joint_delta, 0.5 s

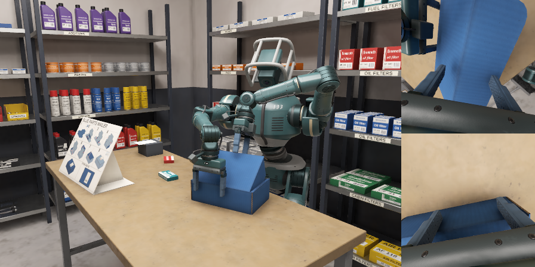R joints 94 0 -101 39 -81 84 41, 617 -44 864, 5 -1 -100, -4 -100 1, 100. L joints 128 15 -113 104 -79 68 -8, 458 13 979, 38 0 -93, -93 4 -38, 81. Torso joints 297. Base. Camera 1593 477 1303, -85 -48 -20, -49 87 -1

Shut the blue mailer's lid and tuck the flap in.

R500499500497501501498500 L491496471530427461549499 B500500500
